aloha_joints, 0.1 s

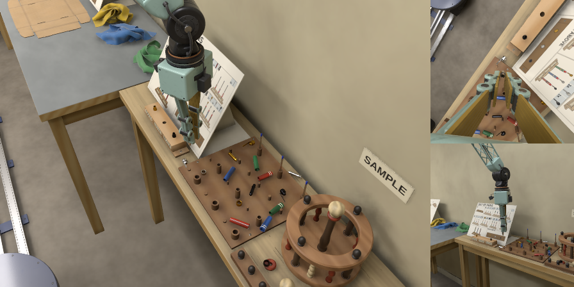R joints 14 39 104 -2 37 48, 774 -189 134, 0 -2 -100, 87 49 -1, 11. Torso joints 144. Camera 453 -894 869, 35 61 -71, 87 -49 0
[0.241, 0.683, 1.809, -0.030, 0.642, 0.845, 0.06, 0.144]

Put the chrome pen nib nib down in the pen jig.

[0.167, 0.676, 1.837, 0.002, 0.629, 0.676, 0.00, 0.144]
